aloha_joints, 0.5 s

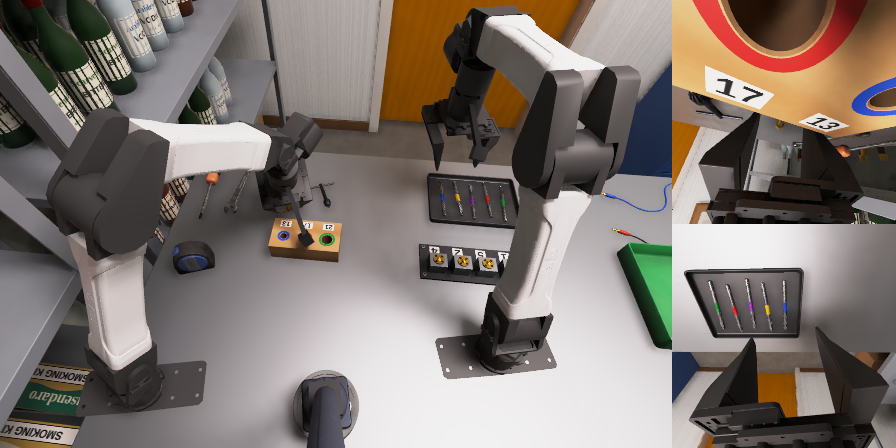R joints 1 24 74 80 92 2, 399 -297 127, 3 -3 -100, 1 100 -3, 75. L joints 40 26 99 35 112 45, 410 55 14, 49 8 -87, -16 99 0, 54. Camera -88 -7 635, 58 -5 -81, -9 -100 0
[0.693, 0.447, 1.731, 0.605, 1.955, 0.787, 0.72, 0.021, 0.412, 1.298, 1.405, 1.601, 0.030, 1.00]

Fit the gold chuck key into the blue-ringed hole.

[0.693, 0.414, 1.669, 0.694, 1.955, 0.787, 0.58, 0.021, 0.412, 1.298, 1.405, 1.601, 0.030, 1.00]
